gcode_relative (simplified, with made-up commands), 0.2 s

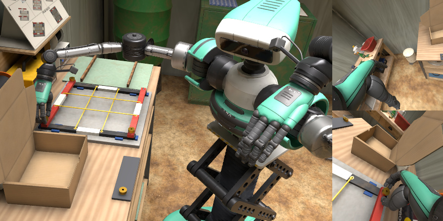R 602 -457 924, 0 0 -100, 72 70 0, 29, tips 15 25 124, 24 69 126, 6 69 125, -10 40 64, -22 39 59. L 412 323 1268, 0 0 -100, -100 0 0, 96, tips 15 12 123, 21 -106 124, 4 -106 125, -13 -107 122, -28 -104 102. Base. Camera 933 633 1701, -53 -64 -55, -80 59 9

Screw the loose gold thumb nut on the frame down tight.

T1 G91 G1 X-0.1 Y-0.7 Z0.2 A0.0 B-0.1 C11.7 S29.3
T1 M100 (ring) 0.0 -0.1 1.0
